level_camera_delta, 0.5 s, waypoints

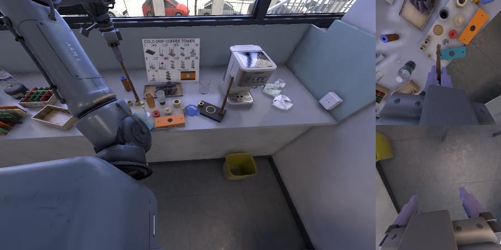R 406 770 -265, 0 100 0, 16 0 -99, 94. L -350 328 649, 0 100 0, 52 0 -85, 11. Base. Head 81 55. Camera 1717, 0 82 57, 100 0 0

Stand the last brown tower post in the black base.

R500500500 L694508513500463499489 B500500500 E500500
